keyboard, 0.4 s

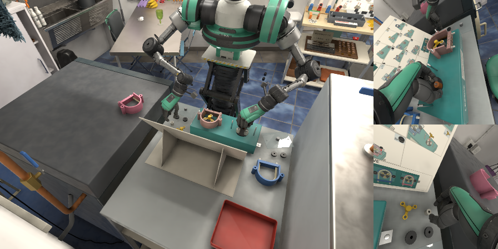R -99 782 774, 0 100 0, -82 0 -57, 13, tips 15 27 124, 15 67 125, 6 43 74, -10 40 66, -21 39 60. L 262 750 684, 0 100 -1, 99 0 11, 13, tips 15 -27 124, 15 -66 125, 6 -44 75, -10 -40 66, -21 -39 60. Base. Camera 834, -2 73 68, 100 2 0

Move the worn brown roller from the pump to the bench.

L> x10 thumb 0 -6 0 index 0 6 0
